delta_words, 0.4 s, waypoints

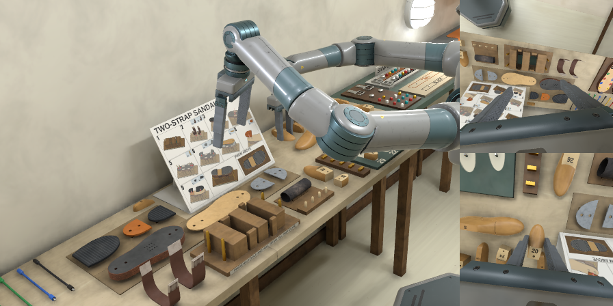R 129 931 1929, 0 100 0, -71 0 -71, 41. L -50 636 1361, -18 98 9, -44 0 -90, 128. Base. Camera 1001, -4 46 89, 100 8 0

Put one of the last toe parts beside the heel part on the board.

R right 24 up 19 near 4 cw 27 close 10 L right 0 tipaway 0
